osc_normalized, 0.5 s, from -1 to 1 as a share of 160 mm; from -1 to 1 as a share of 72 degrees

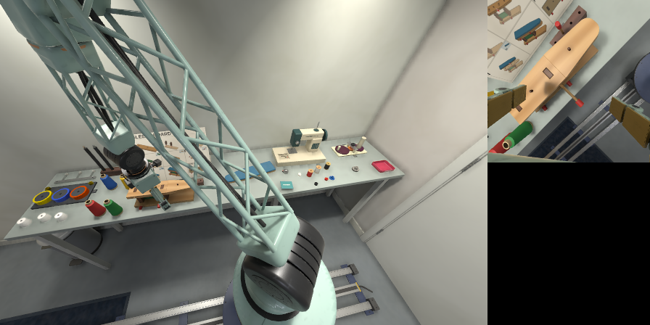R 659 31 158, 21 -9 -97, -97 12 -22, 175. Base. Camera 30 146 850, 44 -56 -70, -79 -61 0

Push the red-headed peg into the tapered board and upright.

[0.155, -0.079, -0.087, 0.347, -0.023, -0.323, -0.99, 0.000, 0.000, 0.000]
